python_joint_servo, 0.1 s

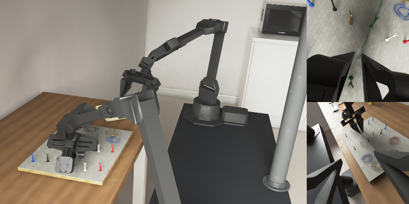R joints 46 -5 116 39 28 129, 331 -101 167, 27 71 -65, 94 -35 1, 66. L joints 35 26 93 33 43 113, 445 110 24, 9 -51 -85, -99 -16 0, 16. Camera 31 1014 629, 17 -91 -38, -98 -21 6
right.servo_j([0.806, -0.096, 2.024, 0.679, 0.489, 2.246])
right.gripper.move(0.066)
left.servo_j([0.608, 0.453, 1.625, 0.579, 0.747, 1.973])
left.gripper.move(0.016)

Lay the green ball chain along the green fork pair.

left.servo_j([0.608, 0.454, 1.625, 0.578, 0.746, 1.977])
